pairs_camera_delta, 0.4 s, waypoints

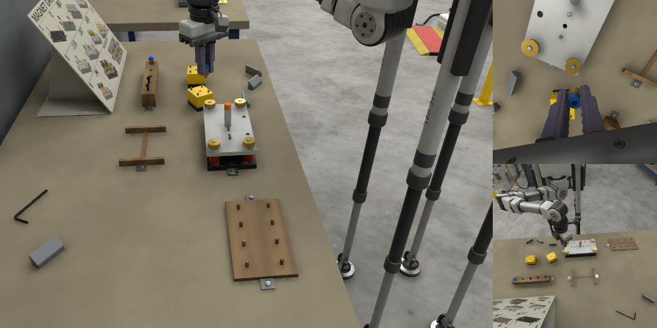R -98 -230 1104, -2 81 59, -72 39 -57, 15. Base. Camera 608, 2 -81 -58

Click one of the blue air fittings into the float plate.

position x=+96 y=+89 z=-89 rotation rx=-0.3 ry=+0.2 rz=-0.3 grip=-15 | base forward=+0 left=+0 turn_left=+0.0
